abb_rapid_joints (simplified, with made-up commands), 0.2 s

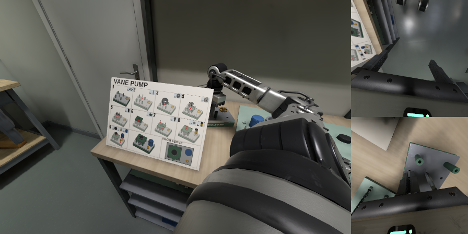R joints -42 72 54 94 -104 101 -78, 278 -588 79, -1 -1 -100, 91 -41 0, 6. L joints 108 18 -76 90 -72 109 -103, 402 39 288, 0 0 -100, 0 100 0, 110. Torso joints 429. Base. Head -52 36. Camera 94 -69 438, 50 -64 -59, -79 -62 0
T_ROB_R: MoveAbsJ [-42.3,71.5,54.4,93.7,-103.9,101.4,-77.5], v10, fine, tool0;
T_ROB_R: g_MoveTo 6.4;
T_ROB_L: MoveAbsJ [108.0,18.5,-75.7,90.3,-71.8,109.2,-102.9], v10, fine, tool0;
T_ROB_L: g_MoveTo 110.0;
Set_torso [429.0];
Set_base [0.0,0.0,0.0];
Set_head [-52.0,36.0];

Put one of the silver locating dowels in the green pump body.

T_ROB_R: MoveAbsJ [-42.3,71.3,53.9,93.7,-104.0,100.7,-77.6], v30, fine, tool0;
T_ROB_R: g_MoveTo 0.5;
